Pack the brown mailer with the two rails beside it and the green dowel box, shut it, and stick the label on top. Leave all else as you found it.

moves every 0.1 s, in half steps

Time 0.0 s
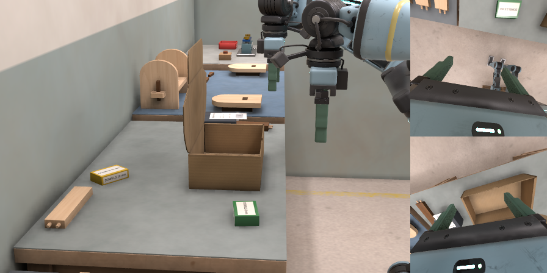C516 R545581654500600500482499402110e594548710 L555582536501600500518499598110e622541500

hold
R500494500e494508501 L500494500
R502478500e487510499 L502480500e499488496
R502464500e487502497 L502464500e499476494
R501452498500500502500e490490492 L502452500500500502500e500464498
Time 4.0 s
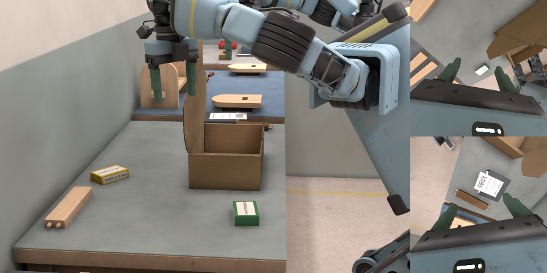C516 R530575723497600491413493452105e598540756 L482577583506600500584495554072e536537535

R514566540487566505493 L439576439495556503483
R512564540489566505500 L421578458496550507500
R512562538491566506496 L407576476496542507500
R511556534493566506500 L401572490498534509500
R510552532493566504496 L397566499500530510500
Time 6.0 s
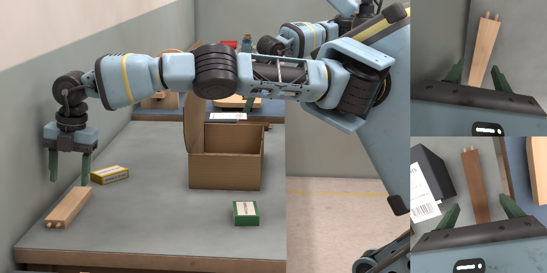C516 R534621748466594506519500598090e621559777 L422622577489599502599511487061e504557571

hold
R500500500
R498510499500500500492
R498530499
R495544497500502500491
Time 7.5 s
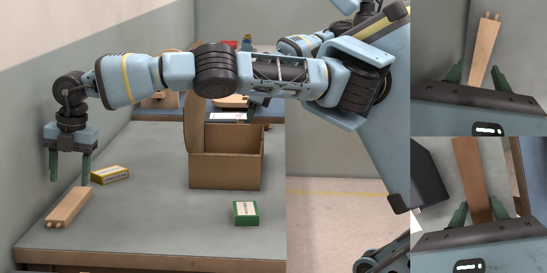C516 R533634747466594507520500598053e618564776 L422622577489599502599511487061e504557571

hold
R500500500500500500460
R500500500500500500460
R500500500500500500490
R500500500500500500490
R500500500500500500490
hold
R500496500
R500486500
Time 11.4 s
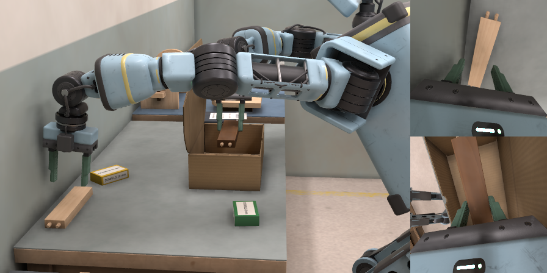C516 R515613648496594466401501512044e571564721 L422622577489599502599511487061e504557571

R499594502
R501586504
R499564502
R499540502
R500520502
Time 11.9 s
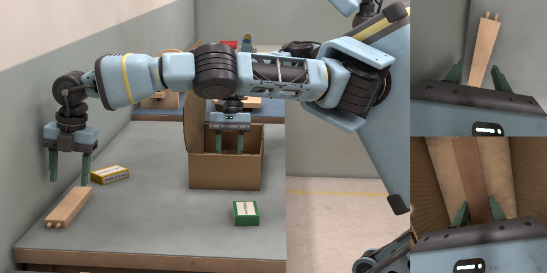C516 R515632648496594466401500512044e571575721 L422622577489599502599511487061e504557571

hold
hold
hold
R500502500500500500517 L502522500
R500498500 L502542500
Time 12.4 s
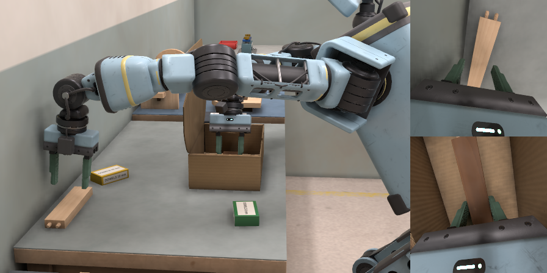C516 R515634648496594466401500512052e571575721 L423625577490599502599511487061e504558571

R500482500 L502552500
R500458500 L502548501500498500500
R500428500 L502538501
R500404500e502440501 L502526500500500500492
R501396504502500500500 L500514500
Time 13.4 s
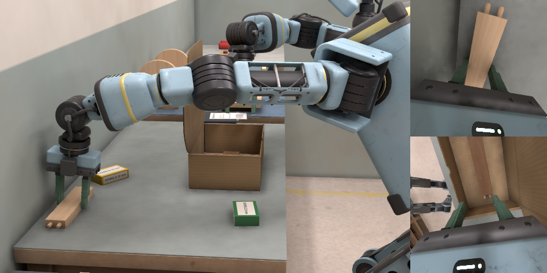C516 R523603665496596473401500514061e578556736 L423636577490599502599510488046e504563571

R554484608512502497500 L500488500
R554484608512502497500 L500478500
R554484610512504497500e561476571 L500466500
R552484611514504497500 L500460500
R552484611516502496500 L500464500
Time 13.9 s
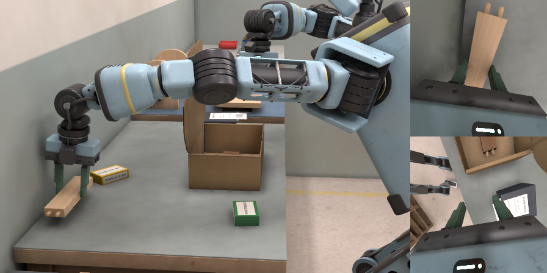C516 R539597698497599486402500518061e594550757 L423628577490599502599510488046e504560570

R552484611516502496500 L500476500498500500500
R552484611516504496500 L500488500
R552486611514504497500
R549486605512502497500e572490540
R543488590510500498500 L500500500
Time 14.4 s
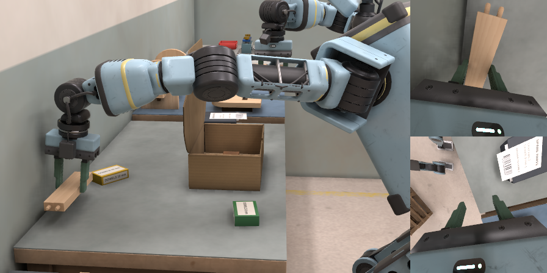C516 R553593727499600498402500520061e614548771 L423626577490599501599510488046e505558570

R526492553508500498500
R509498518
hold
hold
L520458514e516458480
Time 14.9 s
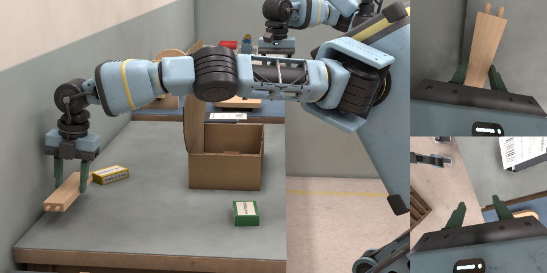C516 R555592731500600500402500520061e619548773 L423626577490599501599510488046e504558570

L537418526e532426463
L549400531502500501500
L554402534
L557402537
L559404537500500500500
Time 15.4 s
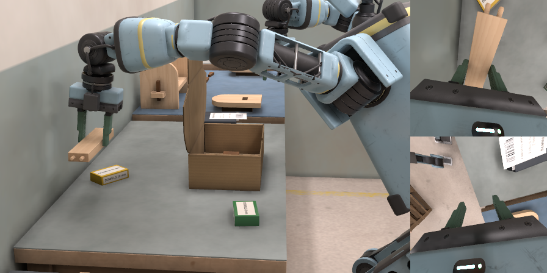C516 R555592731500600500402500520061e619548773 L437599587488599502599512488046e514540559

R500500500 L561404538
L561404538500502500500
L561404538
L563406538
L567408539502500500500e534454498
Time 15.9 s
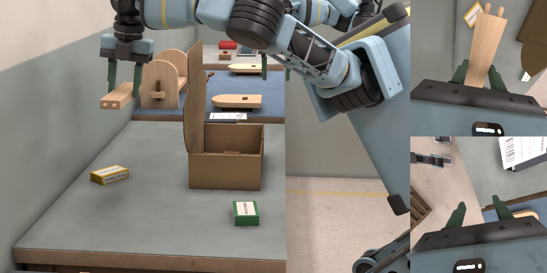C516 R555592731500600500402500520061e619548773 L454573598488599503598513487046e524529554

L570410540
L572412540
L575416537
L581422535
L587430536502500500500
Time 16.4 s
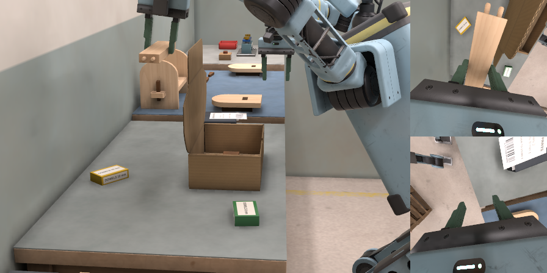C516 R555592731500600500402500520061e619548773 L475551608487599504598513488046e534518554

L598444535
L605464532
L605498532500500498500
L600532531
L584564532499500496500
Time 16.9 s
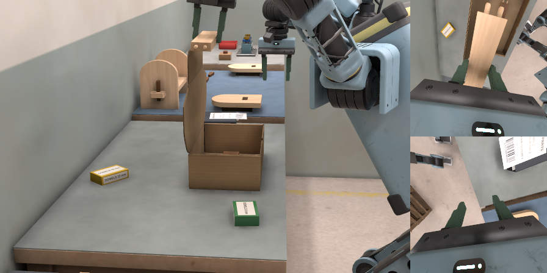C516 R556592731500600500402500520061e619548773 L500547616487599503598513488046e544513549

L569586536
L550598543
L535602549500500498500
L525604551e477486541
L517606553500500498500e461494549
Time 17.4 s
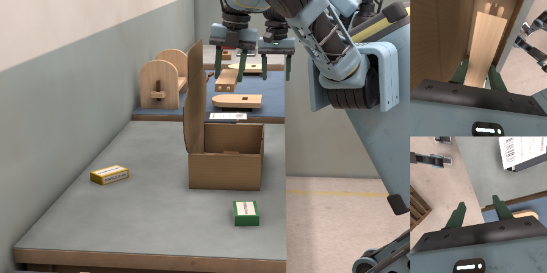C516 R555592731500600500402500520061e619548773 L514576629488599502599512488046e541513552

L512606555e444508555
L508608556500502498500e431522561
L503610553e423538563
L501610545e422552559
L501610529e431558544
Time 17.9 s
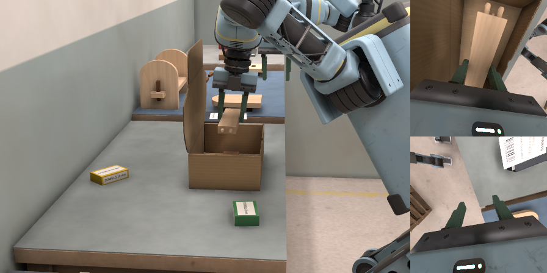C516 R555592731500600500402500520061e619548773 L516602641489599501599511487046e523520569

L500608515e440566532
L499602504e453560526
L500590500e465546525
L500566502e471542517
L500544502e477542506
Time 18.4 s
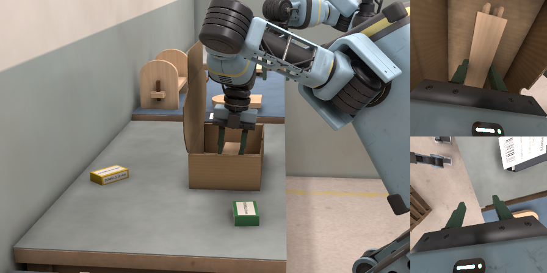C516 R555592731500600500402500520061e619548773 L516629643489599501599511487046e511534576

L500522500
hold
hold
L500504498500500500516
hold
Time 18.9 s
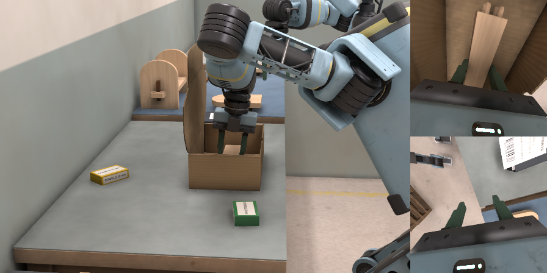C516 R556592731500600500402500520061e619548773 L516630642489599501599511487054e509537576

hold
hold
L500492502
L500476502
L500450500
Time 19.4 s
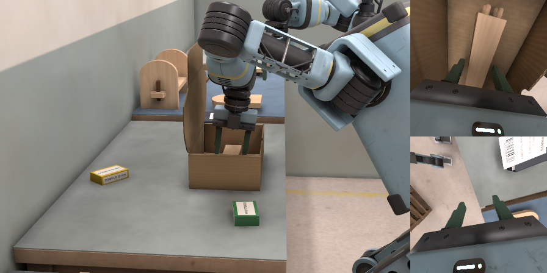C516 R555592731500600500402500520061e619548773 L516628643489599501599511487062e510536576

L500424498
L502412493501500498500
L504412483503500495500
L508430457507498488500e529518417
L514458424512498481500e533562376
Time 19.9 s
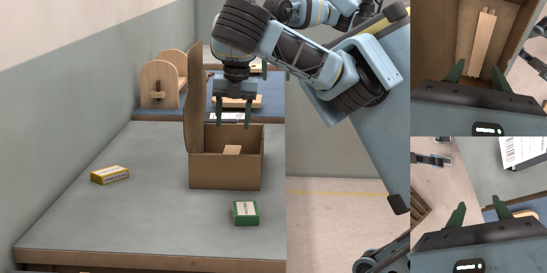C516 R556592732500600500402500520061e619548773 L517605636496600506599505489062e517532561

L516480401515498478504
L517490397516498480500e558614368
L515496403514498482514e560630394
L510504417511498487500
L504512427510496489513
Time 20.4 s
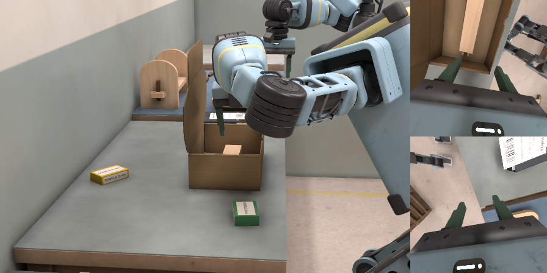C516 R556592731500600500402500520061e619548773 L521604611511597520599491490083e532566529

L499526422509494494500e558656469
L493540413510492500511e584640473
L491550405507492504500e604608472
L492554403502490510500e613570474
L498552400495490512500e615538473
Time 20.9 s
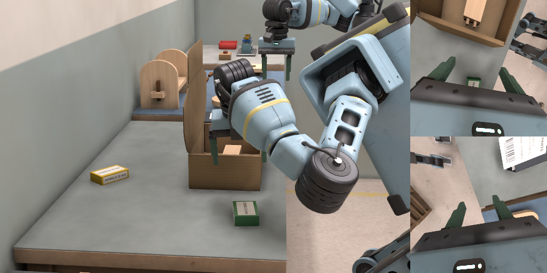C516 R555592731500600500402500520061e619548773 L520614589508595529600493495101e556600521

L505544396488494511500e613506472
L511534396485496508500e606480471
L514526400483496506500e600464473
L511516427485496506500e572466482
L504506466e531480492
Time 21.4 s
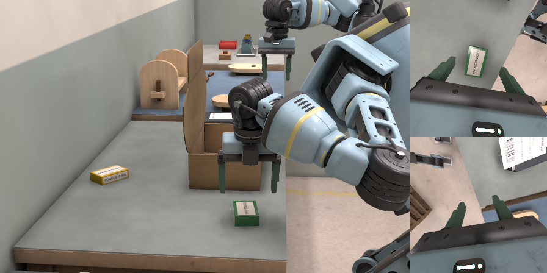C516 R556592731500600500402500520061e619548773 L523622563500598519600500500101e582597515

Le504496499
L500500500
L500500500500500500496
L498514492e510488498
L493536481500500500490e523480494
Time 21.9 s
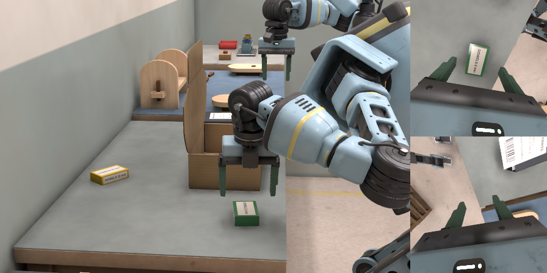C516 R555592731500600500402500520061e619548773 L522623562500598518600500501097e584595514

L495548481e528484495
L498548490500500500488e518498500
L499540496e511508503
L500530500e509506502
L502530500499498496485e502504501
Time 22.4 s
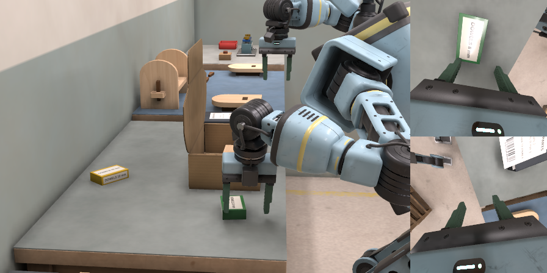C516 R556592732500600500402500520061e619548773 L521632559496598518600504501069e589594514

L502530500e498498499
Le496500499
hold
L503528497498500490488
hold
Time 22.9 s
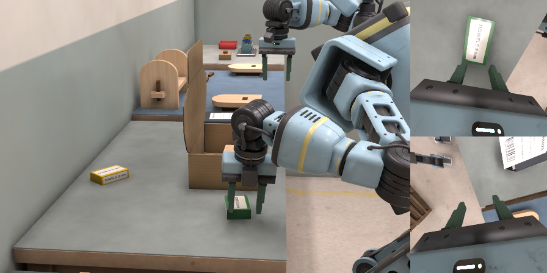C516 R556592732500600500402500520061e619548773 L521632559494598518600506501049e590595515

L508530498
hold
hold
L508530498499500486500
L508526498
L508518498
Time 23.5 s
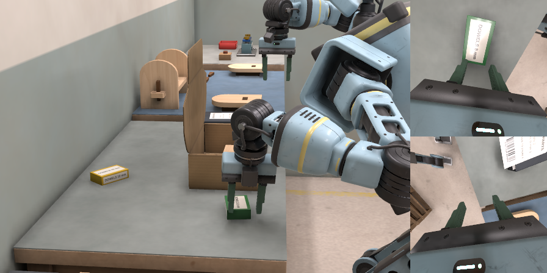C516 R556592732500600500402500520061e619548773 L521632559495598518600505501050e590595515

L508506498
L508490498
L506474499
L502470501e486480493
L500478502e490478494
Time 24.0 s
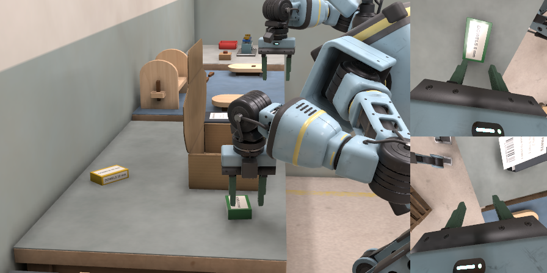C516 R556592731500600500402500520061e619548773 L522627559499598517600500501049e587593514

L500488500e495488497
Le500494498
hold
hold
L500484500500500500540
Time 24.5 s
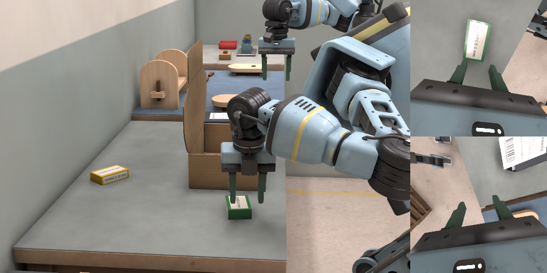C516 R555592731500600500402500520061e619548773 L522626559500598517600500501051e587591513

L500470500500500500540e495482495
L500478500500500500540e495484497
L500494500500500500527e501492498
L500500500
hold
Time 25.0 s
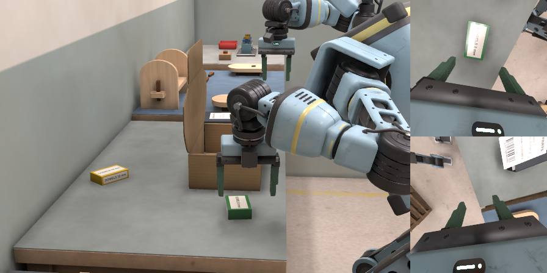C516 R555592731500600500402500520061e619548773 L522622559500598517600500501100e586588513

hold
hold
L486500543500496500500
L474500579500494500500
L482500560500496500500
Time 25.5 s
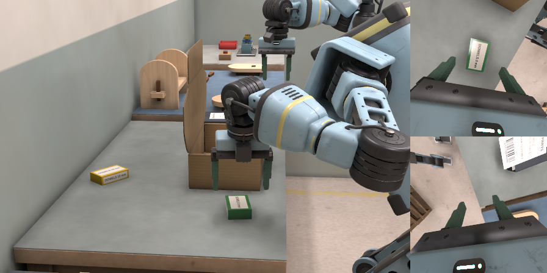C516 R555592731500600500402500520061e619548773 L518622569499598517600500504100e578587512

hold
hold
hold
L498500500
hold
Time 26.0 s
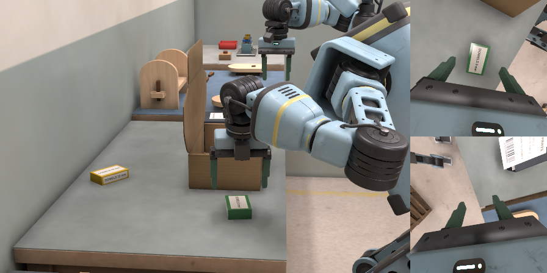C516 R555592731500600500402500520061e619548773 L518622570499598518600500504100e576586512

L500512500500500500494
L501532498
L501546496500500500491
L501548496500498500500
L501542498500498500488
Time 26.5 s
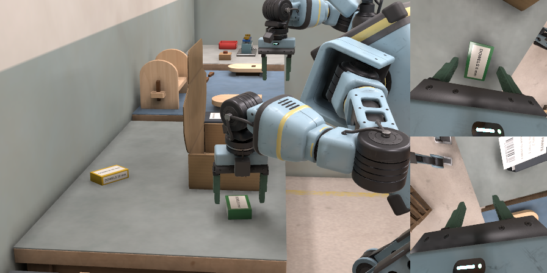C516 R555592731500600500402500520061e619548773 L518632570499598518600500505082e578587512

L502532500
L500520500
hold
L500502500
L500500500500500500484
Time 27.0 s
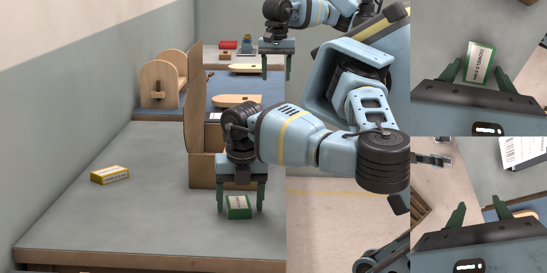C516 R555592731500600500402500520061e619548773 L518636569499598518600500505077e579588513

hold
hold
hold
L500502500500500500489
hold
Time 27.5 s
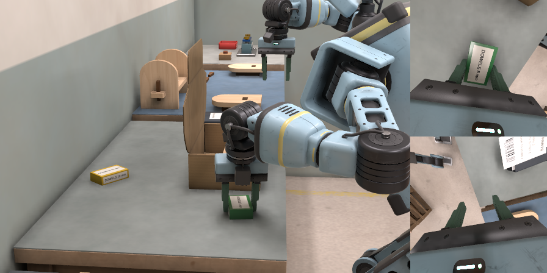C516 R555592731500600500402500520061e619548773 L518636569499598518600500505051e579588513

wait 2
L500498500
L500490500
L500480500
L500470500
L500462500
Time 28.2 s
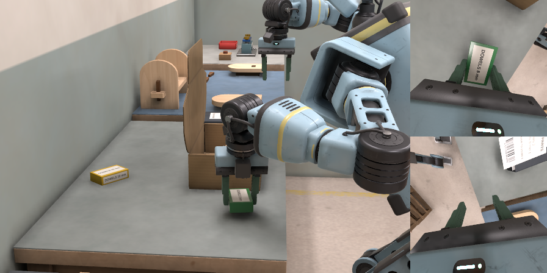C516 R555592731500600500402500520061e619548773 L518630569499598518600500505051e579588513

L500466500
L500476500
hold
hold
L500500500
hold
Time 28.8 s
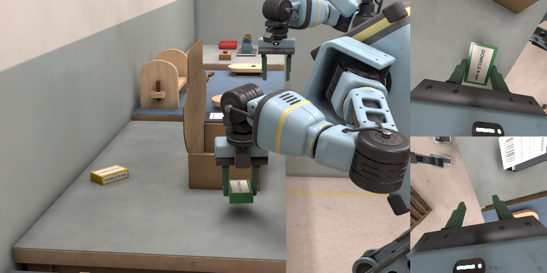C516 R555592731500600500402500520061e619548773 L518626569499598518600500505051e577588513

L499494504500502500500
L495464528502508500500
L491434554503514497500e431474503
L491422572503518497500
L496428581503518497500
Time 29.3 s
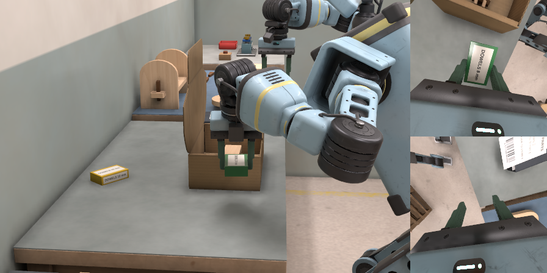C516 R555592731500600500402500520061e619548773 L517612582503598520600499494051e564583514

L500446593501514498500
L503466602498510499500
L500484609498506500500
L499494612
L497498612500500502500
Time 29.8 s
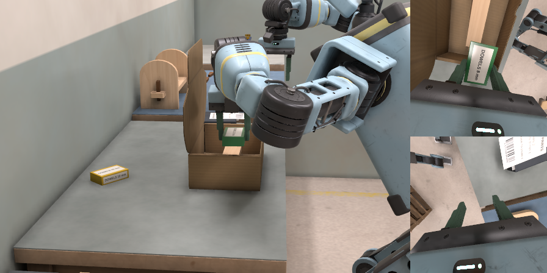C516 R555592731500600500402500520061e619548773 L517606608504598518599498488051e535570526

L497500612
L497504612500500502500
L496508606500500502500e425466597
L495526588500500502500
L495548563
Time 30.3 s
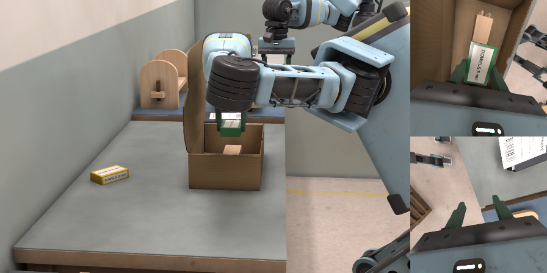C516 R555592731500600500402500520061e619547773 L516610638503599517599499487051e513560551

L496568532
L496576509
L498562499
L500540498
L500518500
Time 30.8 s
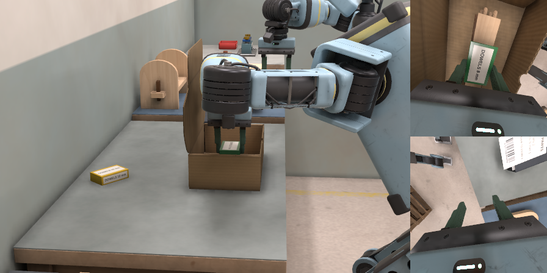C516 R555592731500600500402500520061e619548773 L516625641503598517599500487051e510563555

hold
hold
L500500498500500500517
hold
hold
hold
